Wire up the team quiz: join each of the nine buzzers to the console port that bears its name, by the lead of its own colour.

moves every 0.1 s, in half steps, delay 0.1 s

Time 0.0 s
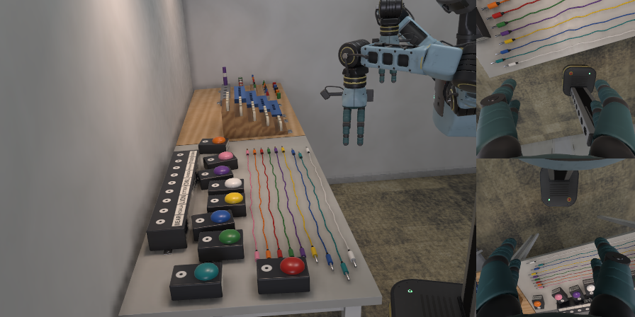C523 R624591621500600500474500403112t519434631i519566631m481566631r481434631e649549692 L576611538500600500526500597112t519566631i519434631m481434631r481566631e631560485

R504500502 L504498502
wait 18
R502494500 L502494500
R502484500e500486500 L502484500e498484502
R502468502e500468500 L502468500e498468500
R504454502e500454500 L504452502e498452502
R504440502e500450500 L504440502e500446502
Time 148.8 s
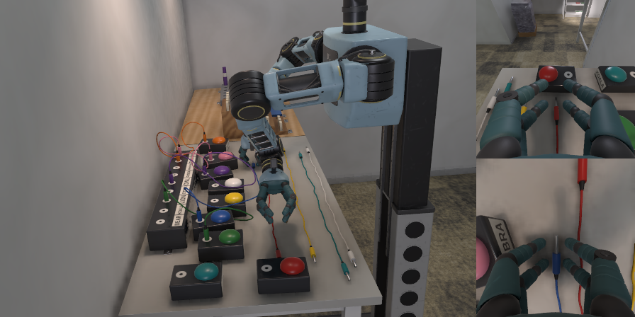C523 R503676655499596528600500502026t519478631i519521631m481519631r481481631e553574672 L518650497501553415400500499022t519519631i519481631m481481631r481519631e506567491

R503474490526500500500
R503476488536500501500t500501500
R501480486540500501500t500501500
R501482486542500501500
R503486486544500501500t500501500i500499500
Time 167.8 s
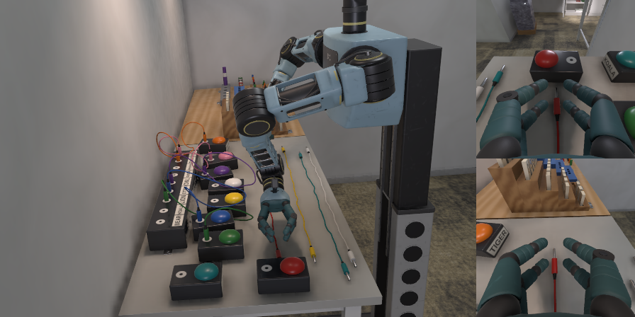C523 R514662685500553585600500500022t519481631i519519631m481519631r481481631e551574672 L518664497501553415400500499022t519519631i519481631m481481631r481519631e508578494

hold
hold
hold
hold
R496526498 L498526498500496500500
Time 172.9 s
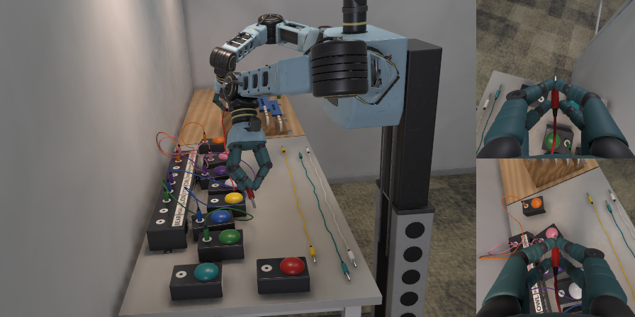C523 R484608626499584555594519473000t519494630i519507630m481513631r481487631e529549659 L502608461502586449405486474000t519505630i519492631m481486631r481512631e544543431

R444480390471516516500 L502482466525490514500
R444484390471516516500 L506484470527488512500
R444488390471516516500 L508486474527488512500i500503499
R444492390471516518500 L512492479527488514500
R442496390469516518500e464500437 L513496483527488514500
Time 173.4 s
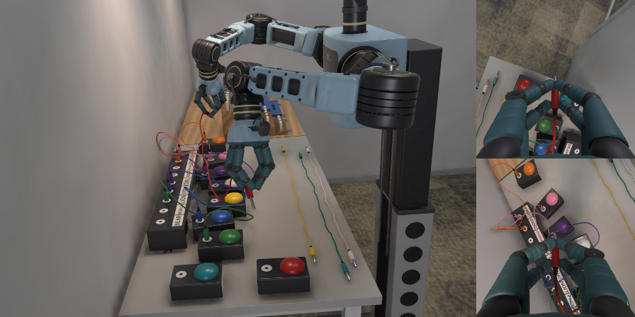C523 R471604600495593536587522457000t519494630i519507630m481513631r481487631e517546645 L503604454497595469409484462000t519505630i519492630m481486631r481512631e562555422

R444498390469516518500 L515498489527488514500
R443502392469516518500 L517502491529488514500e556548500
R443506392469516520500 L518508497529488514500
R445512392467516520500 L520512499529488514500
R448516390467516520500 L520518505531488514500
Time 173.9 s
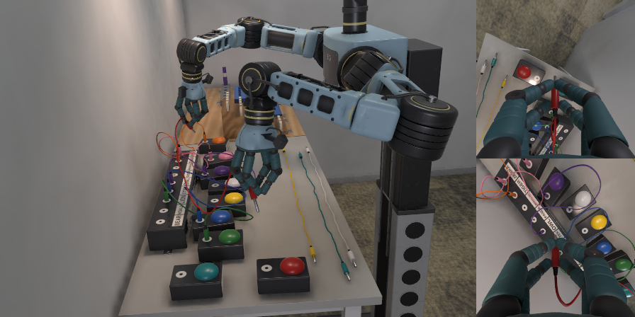C523 R457605575485598516578521441000t519494630i519507630m481513631r481487631e509548631 L505605451488599490415484450000t519505630i519491630m481486631r481512631e576568421

R449522392465518520500 L519526509533486514500
R451528392464518522500 L519534513535486515500
R455538395464520522500 L519542519535486515500
R459548397464520522500 L518556525535488515500e566558537
R465558403462520521500 L516568529537488515500e563558545
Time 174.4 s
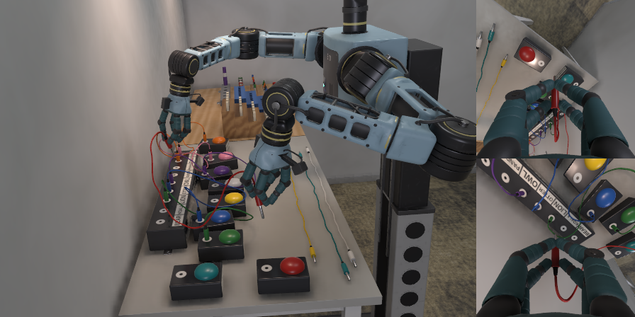C523 R445611549472596494565514426000t519494630i519507630m481513631r481487631e505554617 L509613454476596515422490438000t519505630i519491630m481486631r481512631e592580426

R472572410462520521500 L514584533537488517500e569542547
R480586420466518522500 L511596537533488516500e566504535
R487600433473514516500 L511608537523488514500e549468513
R492606447481508513500 L510614533513490511500e519448491
R496604466489504507500 L506610525e488444473
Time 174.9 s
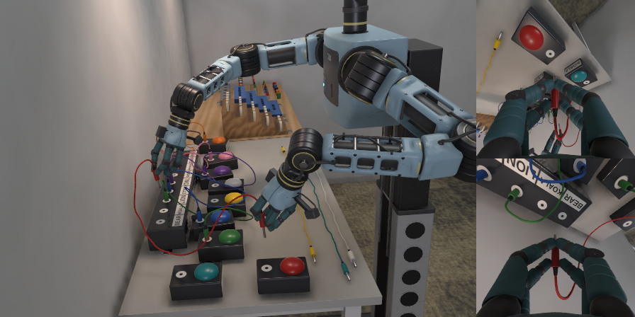C523 R439629530457587477553503415000t519494630i519507630m481513631r481487631e504566607 L511634462464586535429499429000t519505630i519491630m481486631r481512631e606585434

R499594480 L505598516e466450466
R501570492 L503572508i500504499e460460469
R502546498 L504546506e467474478
R504524502 L504522504e477482486
R504510502 L504510504e485484489
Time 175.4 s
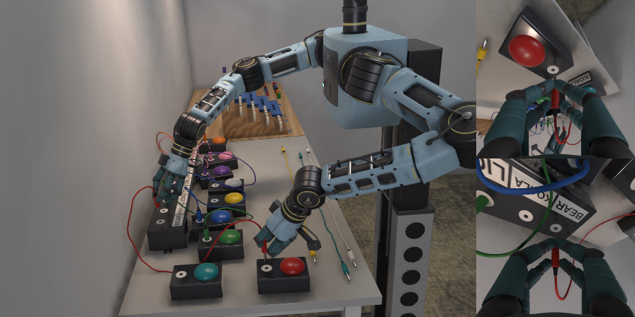C523 R438646526455586475552502415000t519494630i519507630m481513631r481487631e506577600 L511652465461585536430498428000t519505630i519492631m481486631r481512631e601575428

hold
R502500502 L502500502
hold
hold
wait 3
R504498506 L502498506
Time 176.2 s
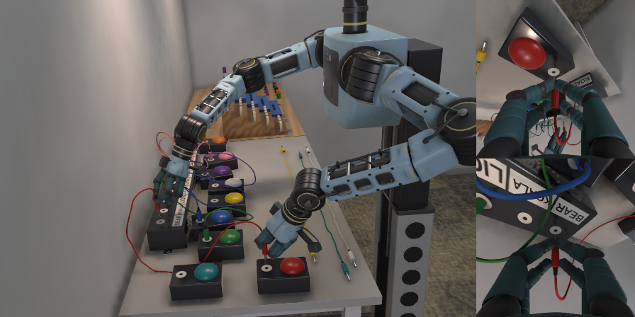C523 R438647526455586475552502415000t519494630i519507630m481513631r481487631e506578599 L511653465461585535430498428000t519505630i519492631m481486631r481512631e599574427

hold
hold
hold
L504498502
hold
hold
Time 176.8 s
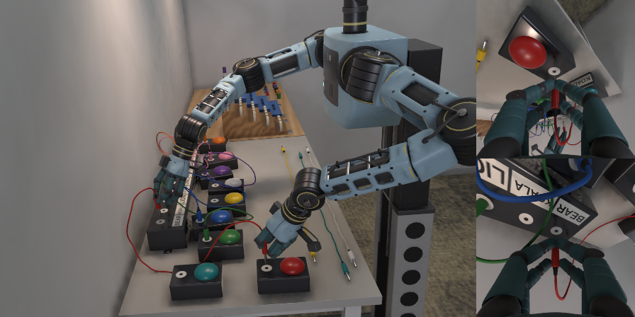C523 R438647526455586475552502415000t519494630i519507630m481513631r481487631e506577600 L511653465461585535430498428000t519505630i519492631m481486631r481512631e599574427

L502498502
hold
R502500502498500502500 L502502502502500502500
R502502502496500504500 L504506502504500504500i500503498
R504506502496500504500 L506510502506500506500
R504506502496500504500 L506512500506498506500e500498500
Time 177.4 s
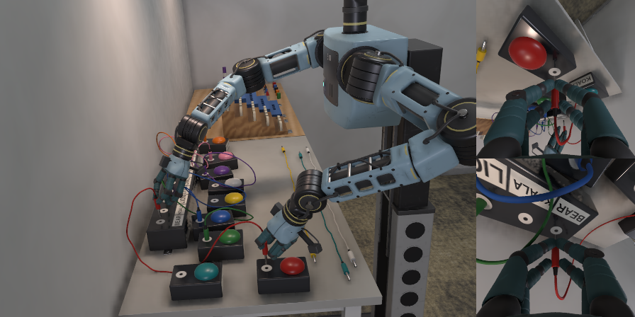C523 R438648526454585473552502415000t519494630i519507630m481513631r481487631e506578600 L511654466460584537430498428000t519505630i519492630m481486631r481512631e600574427

R504506504496500504500t500504498i500493497m500491497r500509497 L506512498506498504500i500503499e496494498
R504508504494500506500t500505498i500492496m500489496r500511496
R504512502491500507500
R504512502 L502502502500500502500
R504512502 L502506502e486492493
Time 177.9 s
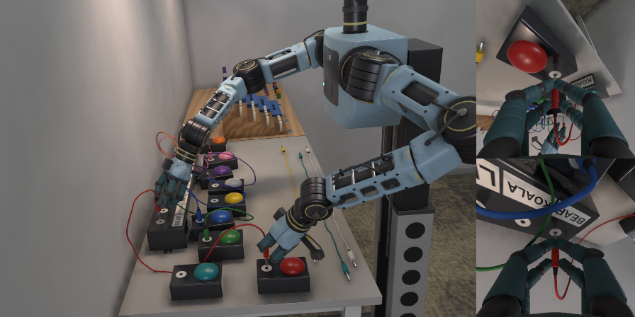C523 R438650526450581470552500415000t519494630i519506630m481512631r481487631e506579603 L512656465458582539431499428000t519505630i519491630m481486631r481512631e600573427

R502512502 L502510500e481488491
R502512502 L502512500e477488490
R502512502 L502512502e479488490
R504510502 L502512502e479488490
R504506502t500502499i500496498m500492497r500508497 Lt500501500i500501500m500503499r500496499e480490493
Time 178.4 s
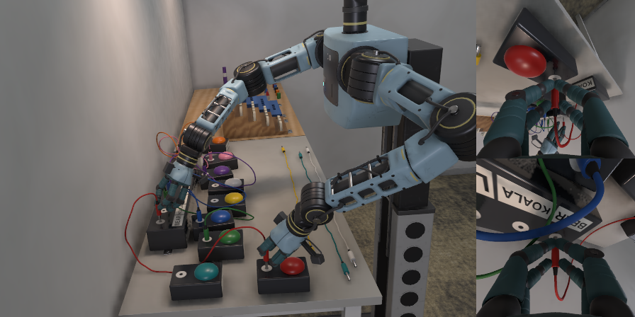C523 R438653526450581469552500415000t519494630i519506630m481512631r481487631e507581602 L512659465457582539431499428000t519505630i519491630m481486631r481512631e597571425

Rt500495500i500503500m500499499r500502499 L502502502t500508501i500495501m500500499r500501500
Rt500489501i500510501m500504500r500497500 Lt500513501i500490501m500497501r500504500
Rt500489501i500510501m500505500r500496500 Lt500512501m500497501r500505500
Ri500508501m500505500r500496500 Lt500507500m500497501
Rt500497500m500503500 Lt500502500m500498500
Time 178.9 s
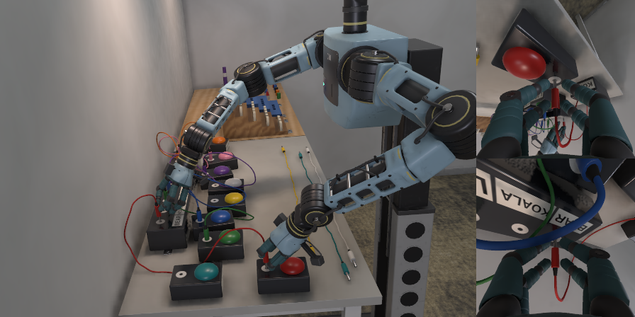C523 R438654526450581469552500415014t519484631i519515631m481516631r481484631e507582602 L512659465457582539431498428018t519518632i519483631m481484631r481516631e594569424

Rm500501500r500499500
R502498502
R500496502 L502494504t500499500i500501500
R498492500 L500490504e494488496
R498488500 L500488506e488486495
R498486500 L500488506
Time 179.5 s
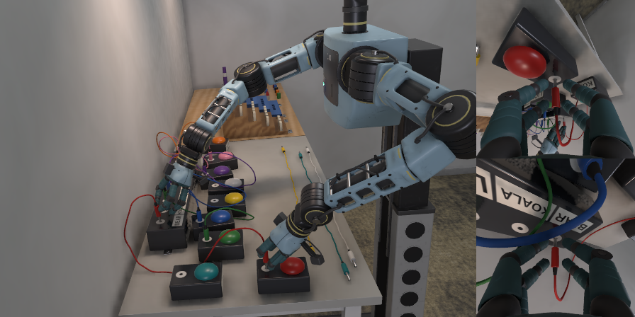C523 R438653526450581469552500415018t519482631i519517631m481518631r481482631e507582602 L512659465457582539431498428020t519518631i519482631m481482631r481518631e594569424

R498484500 L500486506
R498484500 L500486506
R500486500 L500488506e494492498
R500492502 L500492504
hold
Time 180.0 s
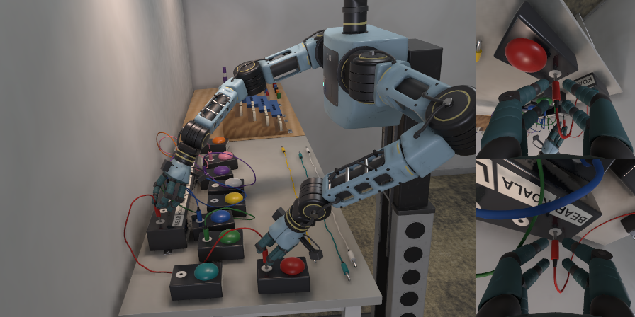C523 R437650525450581469552500414018t519482631i519517631m481518631r481482631e507580602 L511656466457582539431498428019t519518631i519482631m481482631r481518631e594567424

hold
hold
R502498502 L502498498
R500498502t500502500i500499500m500498500r500501500 L502498496t500499500i500501500m500501500r500499500e494494498
Rt500504499i500494498m500494498r500506498 Lt500496499i500506498m500506498r500494498e488492497
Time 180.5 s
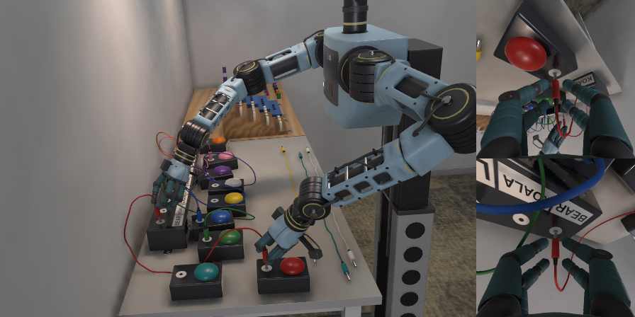C523 R437650525450581469552500415018t519482631i519517631m481518631r481482631e507580601 L511656466457582539431498428019t519517631i519483631m481482631r481518631e594566424

Rt500503500i500497500m500497500r500503500 Lt500497500i500503500m500504500r500496500
Rt500503499i500495499m500495499r500505499 Lt500497499i500505499m500505499r500495499
Rt500499501i500501501m500501501r500499501 Lt500501500i500499500m500499500r500501500
Rt500503499i500496499m500496499r500504499 Lt500500501i500499500m500499500r500501500
Rt500504501i500496501m500496501r500504501 Lt500496501i500504501m500503501r500496501
Rt500504500 Lt500495500i500504501m500503501r500496501
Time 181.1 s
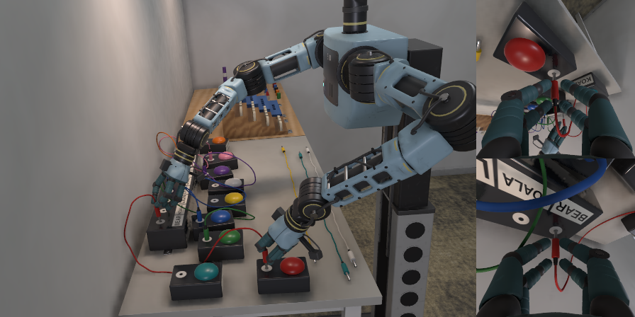C523 R436650525450581469552500415010t519486631i519513631m481513631r481487631e507580601 L511656465457582539431499428013t519515631i519486631m481486630r481514631e593565424

R502500502t500504501i500496501m500496501r500504501 Lt500494499i500504500m500504500r500496500e492496497
Rt500505500i500495500m500501500r500501500 Lt500494500i500506500m500505500r500494500
Rt500505500i500494500m500501500r500500499 L502500502t500495500i500506500m500505500r500494500
Rt500506499i500494499r500500499 Lt500496500i500505500m500500499r500499500
Rt500506500i500494500 Lt500496498i500506497m500508497r500492497
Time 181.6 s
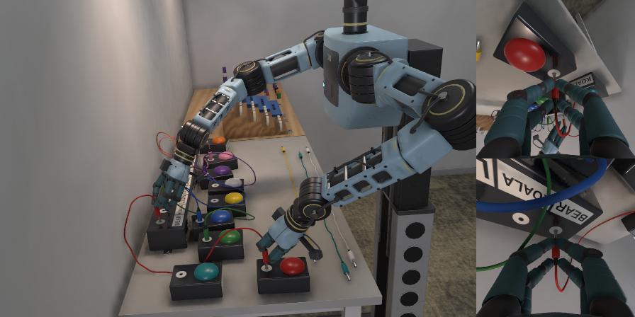C523 R436650525450581469552500415000t519493631i519507632m481511632r481490631e507580601 L511656465457582539431498428000t519507631i519492632m481490632r481509632e592564423

R504500502t500506499i500494499 L502502502t500492496i500511494m500513494r500487494
R506504504t500505498i500492497m500493498r500505499 L504504502m500514495r500487494e484496497
R508510505t500508495i500486493m500487495r500511496 L504510504t500493497m500513495e478492494
R510516505t500509496i500485493m500487495r500512496 L504516504e474496494
R508522505t500509496 L502522504e472500494
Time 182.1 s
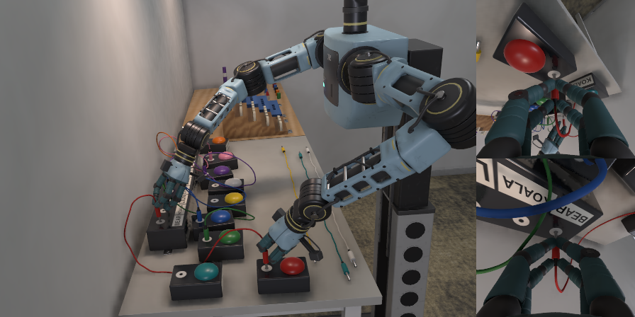C523 R437651526450581469552500414000t519495632i519506633m481509631r481491631e507581601 L511657465457581539431498428000t519505631i519494631m481491631r481508632e591563423

R504524504i500486493 L500522502e474500494
R502524502 L502524502
R502526502 L500526500
R500530502 L498528500
R498528502 L498526500
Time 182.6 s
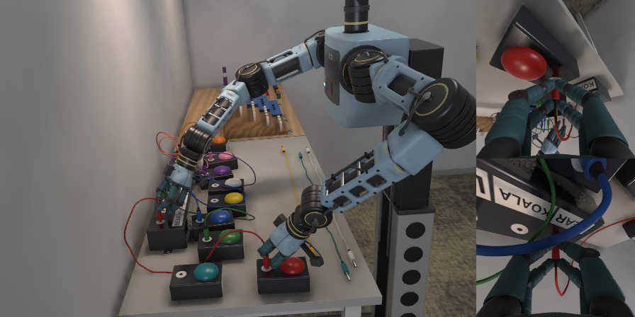C523 R438655526449580469552500415000t519495632i519506633m481509631r481491631e508583600 L511661466457581539431498428000t519505631i519494631m481491631r481508632e586563422

R500522502 L500520500
L500518500
hold
hold
Lt500497499i500506498m500506499r500491498
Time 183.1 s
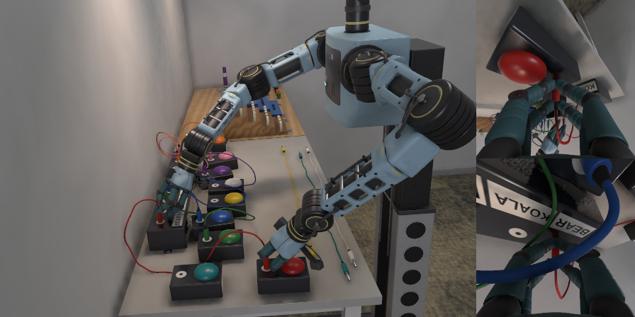C523 R438656526449580468552500415000t519495632i519506633m481509631r481491631e508584600 L511662466455580540431498427000t519505631i519494631m481492631r481510631e584564422

Li500505498
Lt500497499
Lm500507498
Lt500497498r500491497
Li500505497
Lt500498498
Lt500498499i500504498
hold
hold
hold
hold
hold
hold
hold
hold
hold
Lt500498499
hold
hold
hold
hold
hold
Li500503498
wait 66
R500508502t500507496i500488494m500490496r500510496 L500506498t500499499i500503499m500506498r500492498
R502496504t500502498i500495496m500494498r500505498 L504494496t500504500i500498500m500501499r500497499
R513478511t500489499i500509498m500507500r500493500 L513474489t500513501i500488501m500492500r500506500
R529458520t500487500i500513499m500510500r500490500 L523454482496502498500t500514501i500486501m500490500r500509499
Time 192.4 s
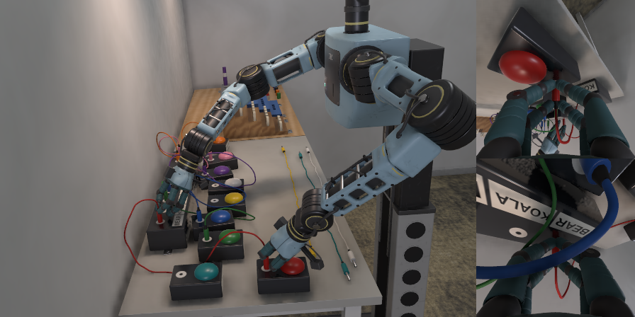C523 R438656526449580469552500415000t519494632i519506632m481510631r481491631e508584600 L512662466456581539431498428000t519507630i519493630m481491631r481510632e585564422

R546434535508496495500t500489500m500510500r500490500e486450563 L536434476490504495500i500489501m500491500
R557424546517492491500m500506500r500494500e486438557 L544428477482508493500t500504500i500495500m500495500
R554432554525486486500m500502500r500498500 L539434481477512488500
R548446554531482482500 L529446486473514484500t500499500
R542460555536482478500 L519458489475518478500
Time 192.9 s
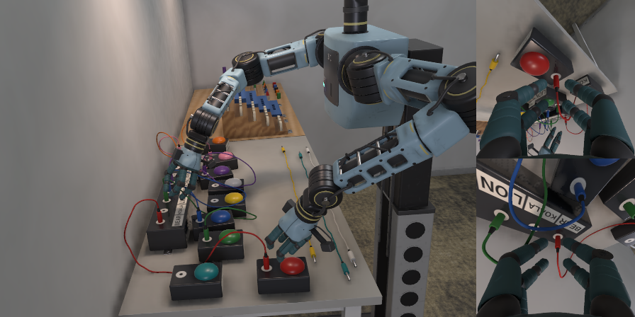C523 R447643534454585474555504417021t519481631i519518631m481520631r481481631e505573613 L519649461462586533428495431025t519521631i519480631m481481631r481519631e600558426

R542466559536482478500 L517466493480522475500i500501500
R546470563535482480500 L516470499484524471500t500499500
R547474569535482480500 L518474507484524469500
R549478572533482480500 L515476511482522467500
R547482573531482480500 L513480513480518467500
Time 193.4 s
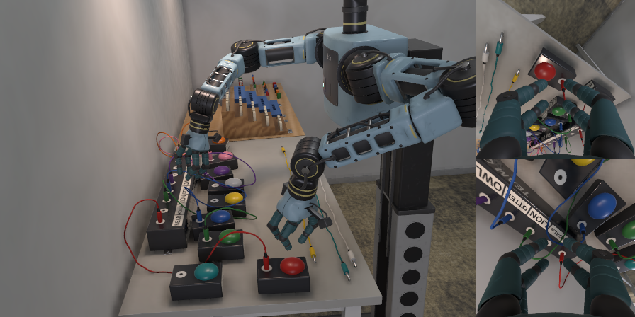C523 R457636547470595493568516428021t519481631i519519631m481520631r481481631e505564619 L523641459485596523417500444023t519519631i519480631m481481631r481519631e598556425

R547486573531484482500e506474523 L511484515476516466500
R547488575529486484500e506470525 L511486517474514468500
R547492577529486484500 L511488519470512470500
R547494577527486484500 L510490523468510472500
R547494577525486486500 L510492525466510474500
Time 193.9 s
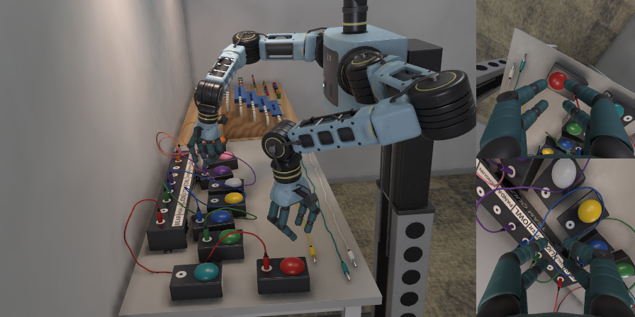C523 R467633564482598513579522442021t519481631i519519631m481520631r481481631e506558625 L526637461512599505412513454022t519519631i519481631m481480631r481519631e583560422

R549496580525488486500 L510492525464508477500
R550498584525488486500 L510494527461508481500
R550500586525488486500 L512496529461510483500
R554502590525488486500 L514498533461510487500
R556504594525488486500e523488546 L514500535459512491500e397538535
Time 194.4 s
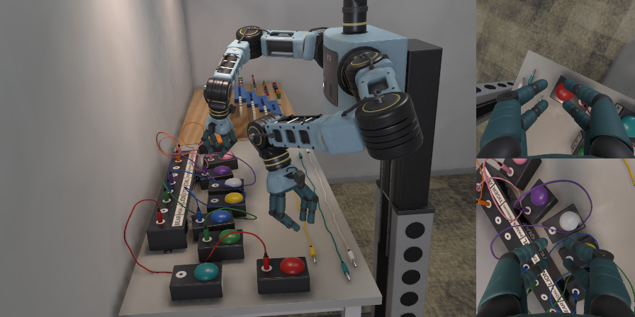C523 R478632583491595530586523455021t519481631i519519631m481520631r481481631e510556634 L529636466528593475412515456022t519519631i519481631m481480631r481519631e561567423

R559506602525488486500e527488548 L515502537460514497500e401532541
R561506607525488486500e530490552 L515502537462516501500e402524549
R563508609525488486500e534496555 L517504537468516504500e406510554
R565510609525488486500e536498553 L517508537472518504500e406498560
R565512609525488486500 L518510535475518506500e413494562
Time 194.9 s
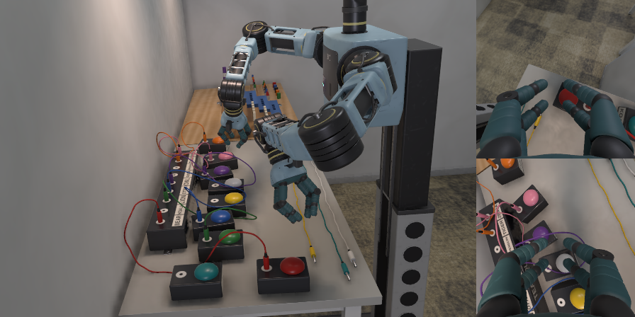C523 R491634605496589546592521467021t519481631i519519631m481520631r481481631e516554646 L532636473526580446407504462022t519519631i519481631m481480631r481519631e539574432

R565514609525488486500 L516510533481518507500e425496565
R565516609525488488500 L516512531485518507500e440504560
R563518607523488488500 L518516531492520505500e448504558
R563518605523488488500e564530559 L518518531496520506500e454504561
R563520605523488488500e580550564 L518520531498518506500e455500563
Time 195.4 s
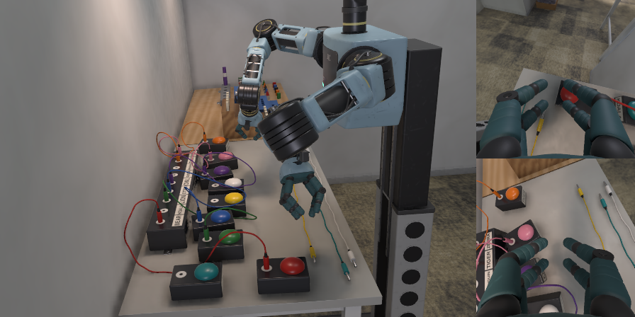C523 R505637630499579561597516480021t519481631i519519631m481520631r481481631e527555659 L535638481512572431403495477022t519519631i519481631m481480631r481519631e522574447

R565524607523490488500e594558563 L516520533494516502500e455502569
R565528607523490488500e602554555 L516522533490514497500e458508579
R563530605523490490500e605546544 L514526533486510493500e462510586
R563532605523488490500e602534533 L512530533485508491500e467512592
R563536605523488490500e593522525 L512536533483508491500e473516596
